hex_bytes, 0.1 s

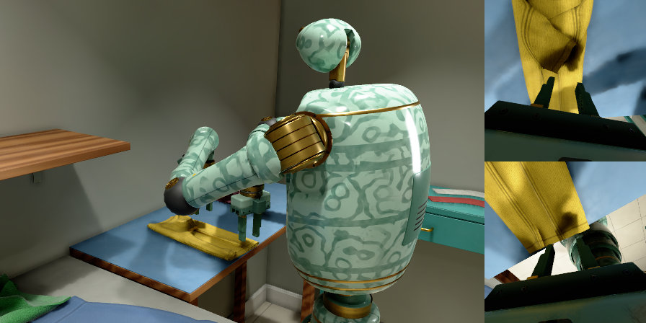R 38 514 1177, -1 100 0, 75 1 66, 41. L -104 485 1294, 0 100 0, 76 0 65, 40. Base. Camera 566, 1 25 97, 100 -4 0

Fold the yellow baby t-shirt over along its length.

87F8117D98007FE8B19F88257AD7F77FF80172BA3A800800800
